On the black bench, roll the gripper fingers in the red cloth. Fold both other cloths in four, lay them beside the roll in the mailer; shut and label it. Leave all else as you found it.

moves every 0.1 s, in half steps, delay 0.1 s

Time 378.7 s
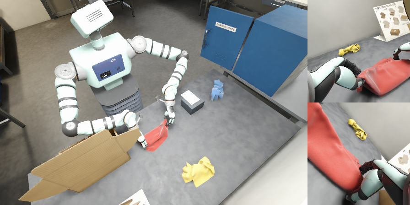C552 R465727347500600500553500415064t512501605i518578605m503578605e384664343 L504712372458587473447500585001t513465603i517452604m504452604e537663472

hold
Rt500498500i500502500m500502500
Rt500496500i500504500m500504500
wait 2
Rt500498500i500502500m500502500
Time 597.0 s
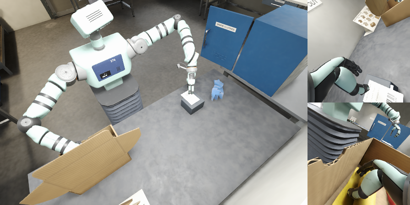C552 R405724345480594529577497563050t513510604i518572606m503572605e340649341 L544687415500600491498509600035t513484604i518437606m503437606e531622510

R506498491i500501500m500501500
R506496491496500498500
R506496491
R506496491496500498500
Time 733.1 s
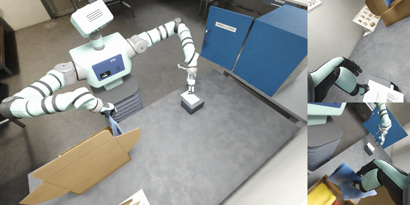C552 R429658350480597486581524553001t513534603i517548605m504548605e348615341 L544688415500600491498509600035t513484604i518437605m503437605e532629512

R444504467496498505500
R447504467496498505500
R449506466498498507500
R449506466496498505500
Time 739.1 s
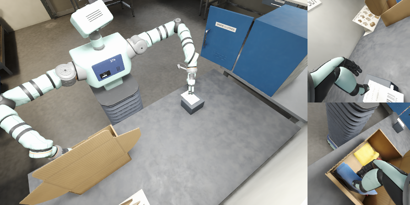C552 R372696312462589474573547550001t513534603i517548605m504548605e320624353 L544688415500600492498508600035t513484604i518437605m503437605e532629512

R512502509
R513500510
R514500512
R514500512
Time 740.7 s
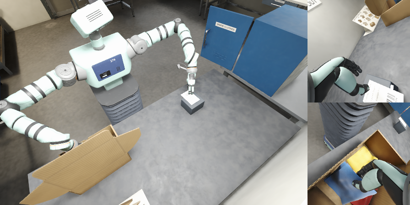C552 R385702322461588473573547550001t513534603i517548605m504548605e325628349 L544688415500600492498508600035t513484604i518437605m503437605e532629512

R516508511
R514510512
R511512511
R513512510
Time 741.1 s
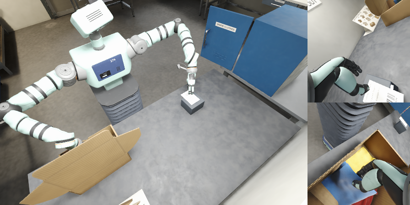C552 R389704324461588474573547550001t513534603i517548605m504548605e327630347 L544688415500600492498508600035t513484604i518437605m503437605e532629512

R514512512
R511512511
R513512510
R513512510
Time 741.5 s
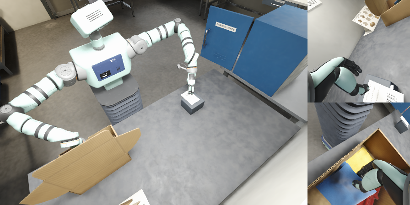C552 R392708326461588474573547550001t513534603i517548605m504548605e329632346 L544688415500600492498508600035t513484604i518437605m503437605e532629512

R511514511
R510514510
R509514508
R508516507
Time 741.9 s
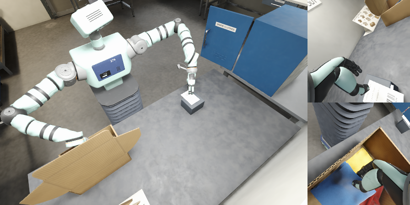C552 R394711328461588473573547550001t513534603i517548605m504548605e331634345 L544688415500600492498508600035t513484604i518437605m503437605e532629512

R508518507
R508516507
R506514508
R504512505
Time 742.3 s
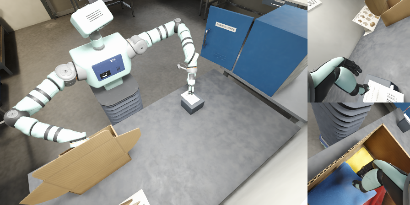C552 R397716329461588473573547550001t513534603i517548605m504548605e333638343 L544688415500600492498508600035t513484604i518437605m503437605e532629512

R501506504
hold
R498498501
R498498501
hold
R498498501
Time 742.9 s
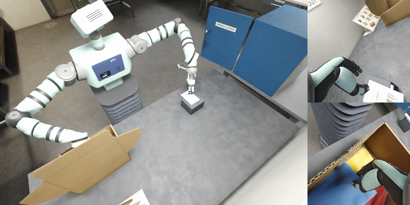C552 R397717330461588473573547550001t513534603i517548605m504548605e333638343 L544688415500600492498508600035t513484604i518437605m503437605e532629512

R498502501
R500504503
R501506502
R501506502
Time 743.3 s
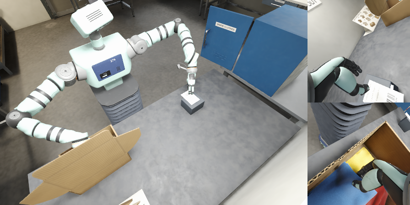C552 R397718330461588473573547550001t513534603i517548605m504548605e334639343 L544688415500600492498508600035t513484604i518437605m503437605e532629512

R500506503
R500506503
R500506503
R498506501e508500497
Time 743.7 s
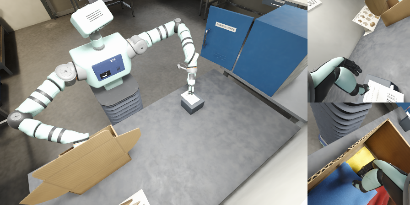C552 R398720330461588474573547550001t513534603i517548605m504548605e334640343 L544688415500600492498508600035t513484604i518437605m503437605e532629512

hold
R498498501
hold
hold
Rt501508497i500493498
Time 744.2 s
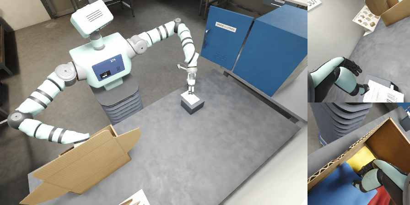C552 R397721330462588473573547550001t513534603i517548605m504548605e335640343 L544688415500600492498508600035t513484604i518437605m503437605e532629512

R500498503502500499500t501511496i500492497m500497498
R501496502t501507498i500494498m500498499
R501494502502500496500t500499500i500500499m500502500
R502494503502500496500t500494501i500504500m500504501
R501496504502500496500t499493501i500505501
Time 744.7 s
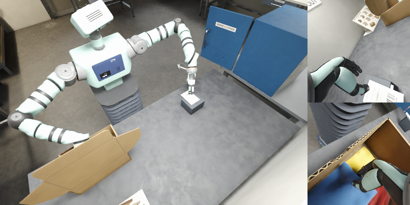C552 R398720330463589475574545550003t513533603i517548605m504549604e335640343 L544688415500600492498508600035t513484604i518437605m503437605e532629512

R501496504502500496500t500490501i500507501m500505501
R502494503502500496500t500495501i500504501m500503501
R502492503504500495500t500494500i500505500m500505500
R502492503504500495500t500498500i500502500m500502500
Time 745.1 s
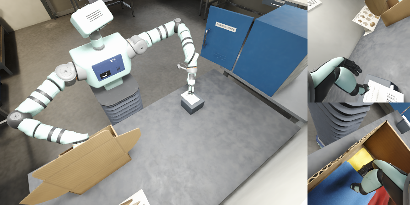C552 R399720331466591476575542551017t513525605i517554606m504554606e334640343 L544688415500600492498508600035t513484604i518437605m503437605e532629512

R504488505504500495500t500495500i500505500m500505500
R505484506505500494500t500498500i500501500m500502500
R504482505505500494500t500494500i500505500m500506500
R501480502505500494500t500498500i500501500m500501500
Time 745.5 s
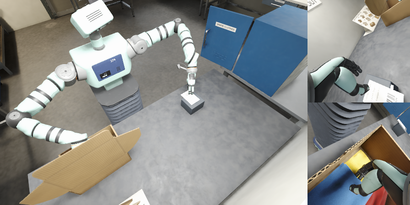C552 R400718332469593479577537552024t513521604i517558606m504558606e333639343 L544688415500600492498508600035t513484604i518437605m503437605e532629512

R496470495508500491500t500494500i500506500m500505500
R490460490513502490500t500498500i500502500m500501500
R487456487516502491500t500495500i500506500m500506500
R486458485516502491500t500499500i500501500m500502500
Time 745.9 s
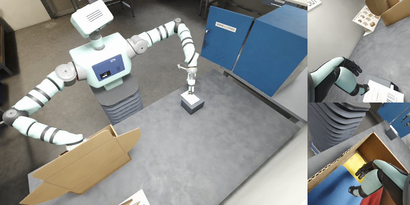C552 R400711330476596487579527554033t512517604i518562606m504562606e329636345 L544688415500600492498508600035t513484604i518437605m503437605e532629512

R486460485514502489500t500495500i500505500m500505500
R487462487513500490500t500498500i500501500m500501500
R490470490511500494500t500496500i500504500m500504500
R494480495
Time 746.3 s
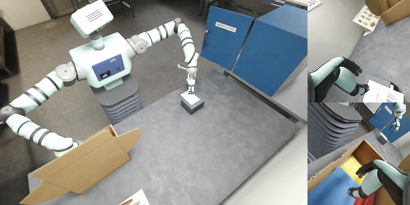C552 R397703328482598496581517556040t512513604i518566606m504566606e327634347 L544688415500600492498508600035t513484604i518437605m503437605e532629512

R496490498502502499500
hold
hold
E498499
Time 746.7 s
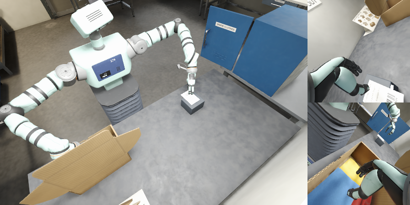C552 R397701327484599499582514556044t512511604i518568606m504568606e327633347 L544688415500600492498508600035t513484604i518437605m503437605e532629512

E482494
E453485
E419475
E391466
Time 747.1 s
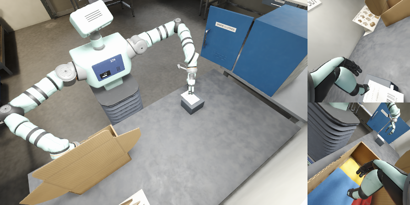C552 R397701327484599499582514556044t512511604i518568606m504568606e327633347 L544688415500600492498508600035t513484604i518437605m503437605e532629512

E377462
E380463
E400469
E434479
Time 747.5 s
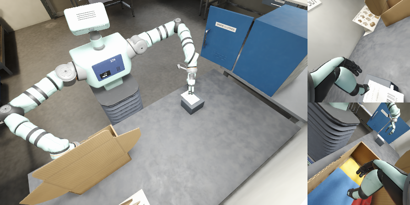C552 R397701327484599499582514556044t512511604i518568606m504568606e327633347 L544688415500600492498508600035t513484604i518437605m503437605e532629512

hold
hold
hold
hold
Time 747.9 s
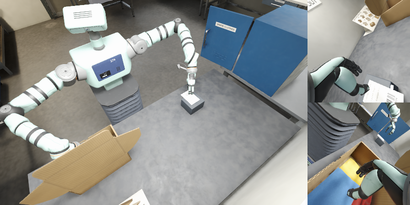C552 R397701327484599499582514556044t512511604i518568606m504568606e327633347 L544688415500600492498508600035t513484604i518437605m503437605e532629512

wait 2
R494492499500504500500
R489486495500510500500i500499500m500499500
R481476488500518502500
R474466481500526502500t500501500i500500499
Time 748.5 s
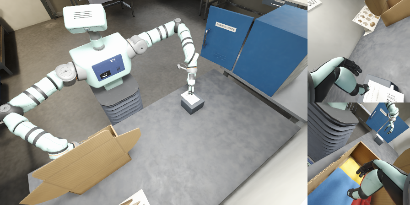C552 R395699326483599500585514551044t512511604i518568606m504568606e325631348 L544688415500600492498508600035t513484604i518437605m503437605e532629512

R470462478500530502500i500499500m500499500
R470462478500530502500
R470462478498532502500t501505500i500497500m500498499
R469464476498532504500t500502500i500498500m500498500
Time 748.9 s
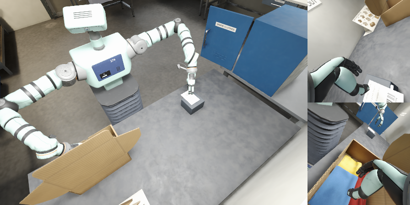C552 R389691321482598504594516530043t512512604i518567605m504567606e320626353 L544688415500600492498508600035t513484604i518437605m503437605e532629512

R467466476500530504500t500504500i500497500m500498500
R465468476500530504500t501508499i500494500m500496500
R463470473497532506500t500501500i500499500m500499500
R465472474497530506500i500499500
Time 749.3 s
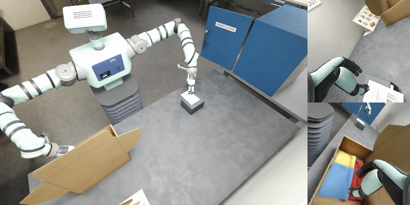C552 R382685315480598507598519507033t513518604i518562605m504564605e316622357 L544688415500600492498508600035t513484604i518437605m503437605e532629512

R465474474499530506500i500502500m500499500
R467476476499528506500m500499500
R476482481498520504500
R485486490498512502500
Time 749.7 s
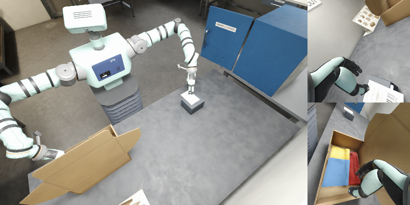C552 R375680309478597511596523485035t513516604i518563605m504563605e314619359 L544688415500600492498508600035t513484604i518437605m503437605e532629512

R492492497500506502500
R496496500
hold
hold
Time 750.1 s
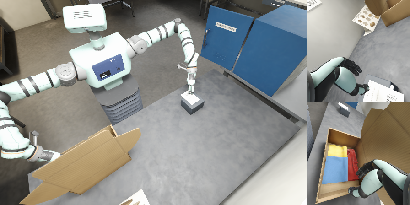C552 R373679308478597512595524482035t513516604i518564605m504563605e314619360 L544688415500600492498508600035t513484604i518437605m503437605e532630512

R496490498500504498500
R493482491500508496500i500499500
R488470482501512494500
R483460474501516494500
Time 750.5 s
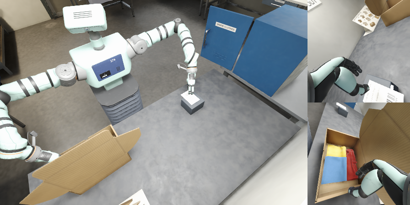C552 R372676306480597513595522478035t513516604i518563605m504563605e314619360 L544688415500600492498508600035t513484604i518437605m503437605e532629512

R481454470501520492500
R480452467499522490500t500501500
R480450467499522490500
R478450467501522490500
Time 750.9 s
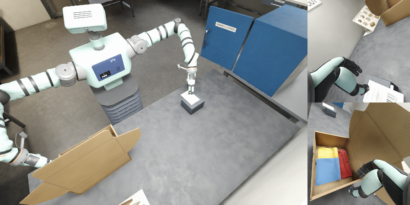C552 R368666299489598516592516463034t513516604i518563605m504563605e314618361 L544688415500600492498508600035t513484604i518437605m503437605e532629512

R478452467501522492500
R480452467499522492500i500499500
R482454466499522490500m500499500
R486460464501522490500t500501500
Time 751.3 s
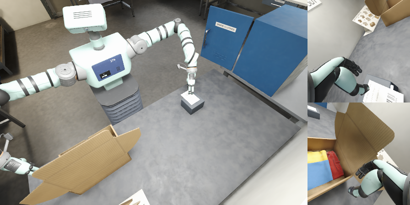C552 R364656291499598518585510448034t513516604i518562605m504563605e315617359 L544688415500600492498508600035t513484604i518437605m503437605e532629512

R490466465501520492500
R492474465499518494500
R496478463498518496500e520498484
R498482464500518496500i500499500e524498481
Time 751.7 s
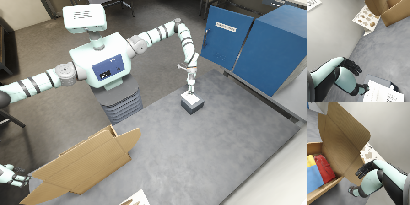C552 R363650282508598518577506436032t513517604i518562605m504562605e319618355 L544688415500600492498508600035t513484604i518437605m503437605e532629512

R500486464499518494500m500499500
R502488462499518494500
R505488460499518494500
R503490460499516494500t500501500
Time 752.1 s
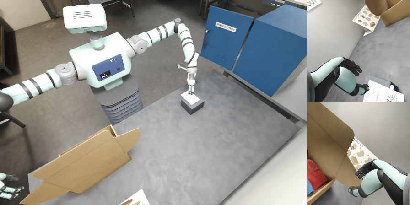C552 R363647273515597517568503426031t513517605i517561605m504561605e325618351 L544688415500600492498508600035t513484604i518437605m503437605e532629512

R502490462498516496500
R504490466498516496500
R503492476498512496500
R502494486500508498500
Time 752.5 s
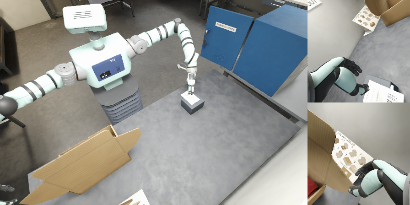C552 R364646265521597515558500419031t513518605i517561605m504561605e332619346 L544688415500600492498508600035t513484604i518437605m503437605e532629512

R499496494
hold
hold
hold
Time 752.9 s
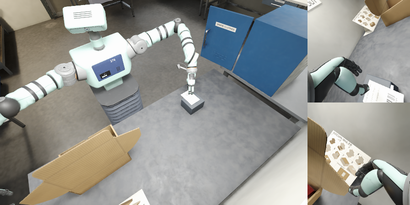C552 R365646263522596515556500417031t513518605i517561605m504561605e334619345 L544688415500600492498508600035t513484604i518437605m503437605e532629512

R500500504m500499500
R502506504m499500500
R504516504t500505499i500497499m500499499
R505522507t500502500i500498500m500498500
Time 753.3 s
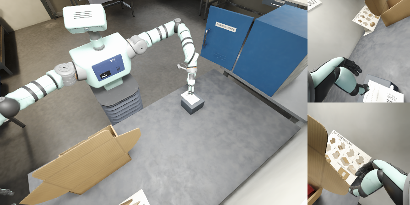C552 R365648263521597515556500417029t513518604i517560605m503561605e332620346 L544688415500600492498508600035t513484604i518437605m503437605e532629512

R505526509t500504500i500498500m500499500
R505528509t500500501
R507528507t500502500i500499500
R507528507t500499500m500498500
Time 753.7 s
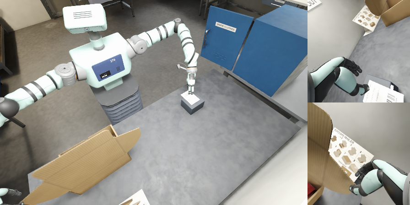C552 R366655265521597515556500417025t513521605i517558605m503560605e329622347 L544688415500600492498508600035t513484604i518437605m503437605e532629512

R505526507
R505524507t500499500
R503518506
R502510504
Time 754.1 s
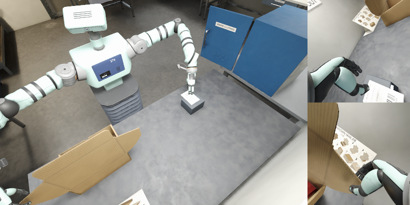C552 R368660265521597515556500417025t513520605i517558605m503558605e328624348 L544688415500600492498508600035t513484604i518437605m503437605e532629512

hold
hold
R500498504t500503500i500498500m500498500
Rt500505500i500496500m500496500
Rt500501500i501500500m501500500
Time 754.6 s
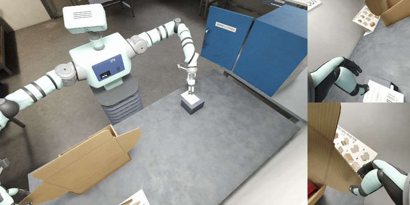C552 R368661266521597515556500417023t513522605i517557605m503557605e327624348 L544688415500600492498508600035t513484604i518437605m503437605e532629512

R500496502t500505499i500497500m500499500
Rt500501500m500499500
Rt500504499
Rt500507498i500496499m500497499
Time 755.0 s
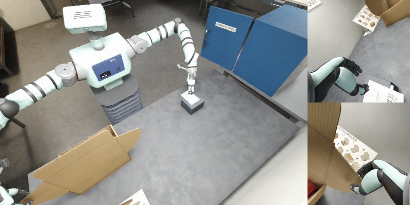C552 R368661266521597515556500417017t513525604i518554605m503555605e327624348 L544688415500600492498508600035t513484604i518437605m503437605e532629512

Rt499500500i500499500m500499500
Rt500501500i500498500
Rt500497502i500500501m500499501
Rt500499500m500500501
Rt500505499i500496499m500498499
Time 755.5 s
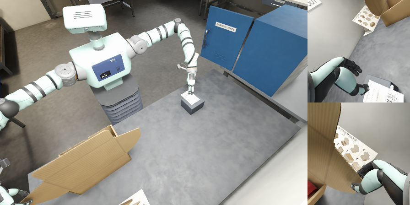C552 R368661266521597515556500417013t513527604i518552606m503553606e327624348 L544688415500600492498508600035t513484604i518437605m503437605e532629512

Rt500501500i500499500m500499500
Rt500505499i500496499m500498499
Rt500499501i500500501m500499501
Rt500501500i500498500m500499500
Rt501505498i500496498m500498499
Rt500503501i500495500m500495500
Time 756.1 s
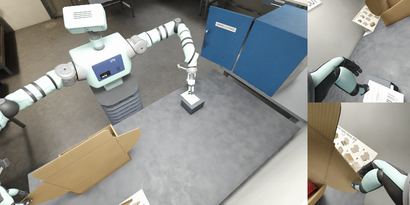C552 R368661266521597515556500417006t513530604i518548605m503551605e327624348 L544688415500600492498508600035t513484604i518437605m503437605e532629512

hold
Rt499497502i500503501
Rt500496500m500495500
Rt500501500i500500499m500498500
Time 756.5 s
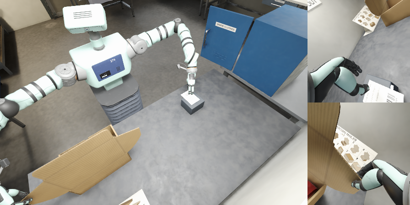C552 R368661266521597515556500417003t513531605i518547606m503547605e327624348 L544688415500600492498508600035t513484604i518437605m503437605e532629512

Rt501509498i500493499m500499499
Rt501514496i500489497m500498498
Rt501516494i499489496m500497497
Rm500495497
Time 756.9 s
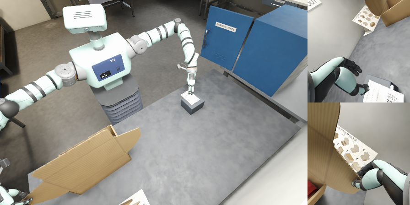C552 R368661266521597515556500417000t513534604i517545605m503545604e327624348 L544688415500600492498508600035t513484604i518437605m503437605e532629512

Rt501513495
hold
Rm501496498
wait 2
R497496506498504500500
R495496509500508500500
R492496513500512498500 L500496504
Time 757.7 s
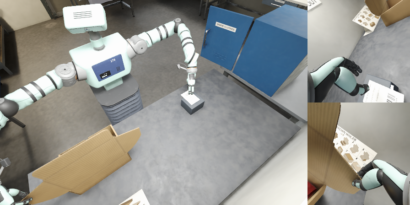C552 R368661266522597514554500416000t513534604i517545605m504545604e325624349 L544688415500600492498508600035t513484604i518437605m503437605e532629512

R490496517500516498500
R489496521500520498500
R489496523500524496500
R491496525502526496500
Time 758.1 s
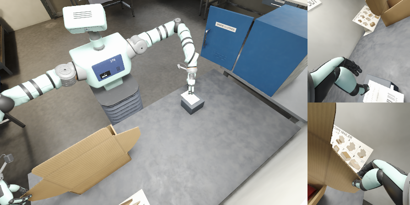C552 R366661269525596511543500410000t512534604i517544605m504546605e321622353 L544687415500600492498508600035t513484604i518437605m503437605e532629512

R491496527502526496500
R493494527500526496500
R495494528500526496500
R497496528500524496500
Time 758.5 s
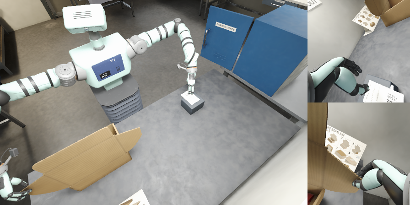C552 R364661275530595506521499402000t511534604i517544605m504547605e313617361 L544687415500600492498508600035t513484604i518437605m503437605e532629512

R497496526500524496500
R499496526502526498500
R501496528502526498500
R503496529500526496500t504513495i500492497m500493497
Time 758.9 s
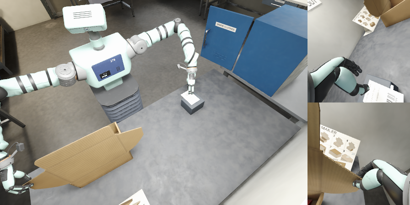C552 R364661280532595500502500400000t511534604i517543605m504548605e310615366 L544687415500600492498508600035t513484604i518437605m503437605e532629512

R503496527500526496500
R505496527500526496500
R505496527498526496500
R507496527498526496500t506514495m500491496
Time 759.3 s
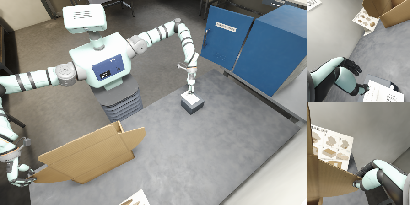C552 R365661285534594493482499402000t510534604i518542604m504548606e308613370 L544687415500600492498508600035t513484604i518437605m503437605e532629512

R507496525500526496500
R508498521500522498500
R508498517500518498500t508514495i499495498m500492497
R506498515500514498500
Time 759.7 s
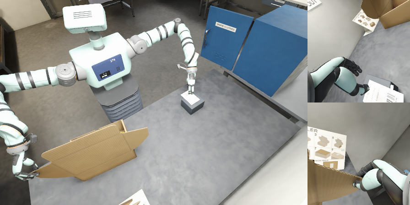C552 R366661290534593487465499406000t510533604i518542604m504549606e307612371 L544687415500600492498508600035t513484604i518437605m503437605e532629512

R505498511500510498500
R503498506t509514495m500490496
hold
hold
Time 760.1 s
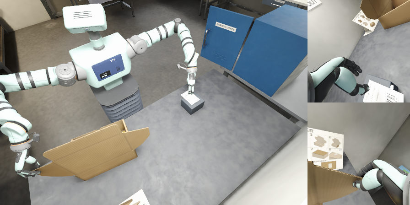C552 R367661291534593485462500408000t510533604i517542605m504549606e307612371 L544687415500600492498508600035t513484604i518437605m503437605e532629512

hold
L493490495500500502500
L484480486500498504500
R502498502500498500500 L471464474499496508500
R502498502500496500500 L460452463499494512500
